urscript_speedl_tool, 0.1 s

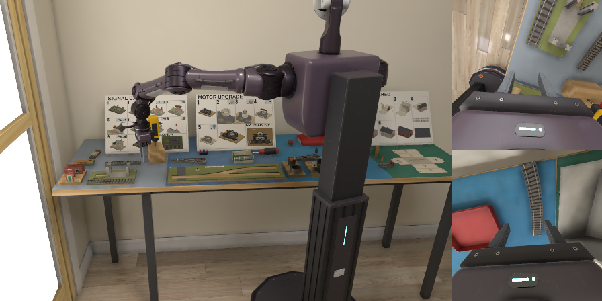R 654 730 1996, 0 100 0, 100 0 3, 73. L -339 675 1482, 0 100 -1, -38 1 92, 49. Base. Camera 792, 1 40 92, 100 -1 0

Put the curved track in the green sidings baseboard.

speedl(in_tool([-0.006, 0.000, 0.001, 0.00, 0.00, 0.00]), a=5) # right
rq_move(85) # right
speedl(in_tool([-0.001, -0.004, -0.002, 0.00, 0.00, 0.00]), a=5) # left
rq_move(141) # left
set_base([0.000, 0.000, 0.00])
